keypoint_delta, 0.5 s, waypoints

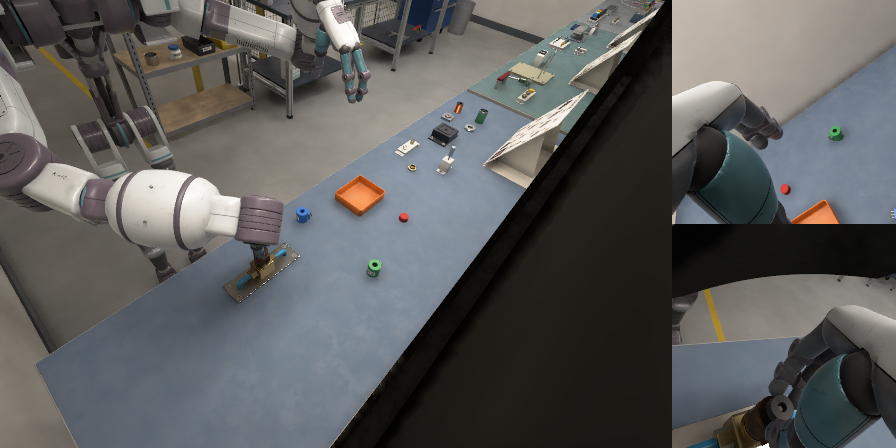R -128 680 508, -1 100 -1, -7 1 100, 22, tips 21 36 153, 34 79 155, 9 77 155. L 32 381 797, 0 100 0, -68 0 74, 119, tips 21 14 152, 30 -130 154, 6 -130 154. Camera 804, 7 75 66, 100 -9 0

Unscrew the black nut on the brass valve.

R496499498459500510547500493t501496500i499506499m500508499 L499499500501500499501499499
